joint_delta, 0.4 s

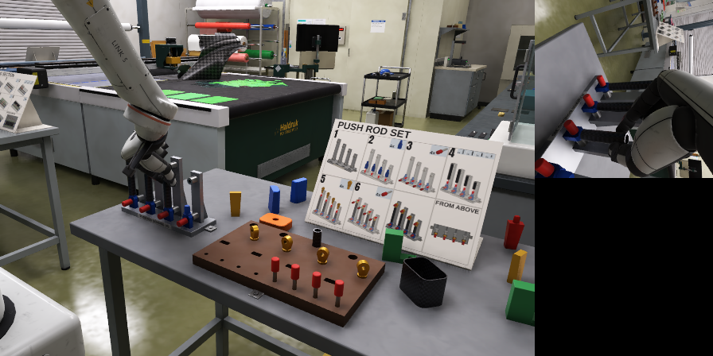R joints -11 19 124 -67 -36 4, 631 219 105, 64 1 -77, 0 100 1, 5, tips 22 47 176, 23 82 178, 10 64 89, -14 61 79, -31 59 72. Torso joints 575. Base. Camera -53 -539 462, 79 51 -33, 55 -83 2

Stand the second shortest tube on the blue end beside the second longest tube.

R500500500500500500504t500497500i500503500m500500501r499500500l501500500 B500500500
